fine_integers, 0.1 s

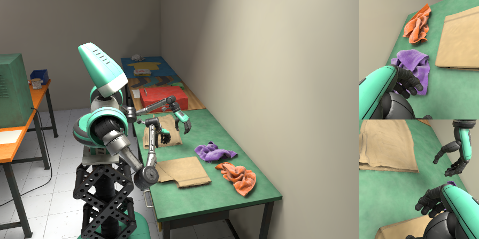R 321 16 965, -2 1 -100, 67 75 0, 46, tips 15 16 124, 21 77 125, 4 77 125, -13 78 122, -28 80 109. L 495 167 956, -2 3 -100, -67 74 4, 45, tips 15 -17 124, 21 -77 125, 4 -77 125, -12 -78 122, -28 -80 109. Base. Camera 71 -1448 1841, 22 87 -43, 97 -24 1
32110,1608,96504,-11126,-29188,-63,4558,1508,1643,12443,2103,7719,12528,443,7683,12505,-1257,7834,12191,-2761,7995,10942,49533,16650,95551,11222,-29231,-543,4509,1514,-1698,12392,2100,-7695,12513,422,-7718,12535,-1233,-7799,12174,-2760,-7950,10903,0,0,0

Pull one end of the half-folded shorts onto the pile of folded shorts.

31325,5635,96073,-9495,-29914,-379,4545,1517,1613,12445,2100,7638,12524,441,7696,12506,-1260,7815,12188,-2760,7998,10940,49279,18170,94317,9546,-29817,-685,4513,1527,-1664,12396,2096,-7680,12510,423,-7725,12531,-1235,-7780,12171,-2759,-7955,10900,3,-1,-2
